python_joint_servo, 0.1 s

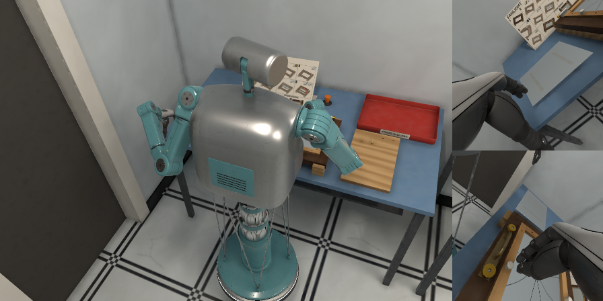R joints 23 26 -40 116 54 -79 -30, 341 -57 156, 0 0 -100, 15 99 0, 0, tips 15 39 125, 24 52 126, 7 51 125. L joints -33 9 71 130 66 -89 -38, 151 490 195, 0 0 -100, -100 0 0, 96, tips 15 12 123, 21 -106 124, 4 -106 125. Torso joints 426. Base. Camera -904 -436 1401, 60 36 -72, 42 -90 -9
right.servo_j([0.404, 0.461, -0.704, 2.023, 0.941, -1.374, -0.517])
right.gripper.move(0.000)
right.move_thumb(0.015, 0.039, 0.125)
right.move_index(0.024, 0.052, 0.126)
right.move_middle(0.007, 0.051, 0.125)
left.servo_j([-0.571, 0.151, 1.237, 2.271, 1.160, -1.554, -0.665])
left.gripper.move(0.096)
left.move_thumb(0.015, 0.012, 0.123)
left.move_index(0.021, -0.106, 0.124)
left.move_middle(0.004, -0.106, 0.125)
torso.move(0.426)
base.move(0.000, 0.000, 0.000)

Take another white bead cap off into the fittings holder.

right.servo_j([0.405, 0.461, -0.705, 2.021, 0.943, -1.375, -0.519])
right.move_thumb(0.015, 0.040, 0.125)
right.move_index(0.024, 0.054, 0.125)
right.move_middle(0.007, 0.054, 0.125)
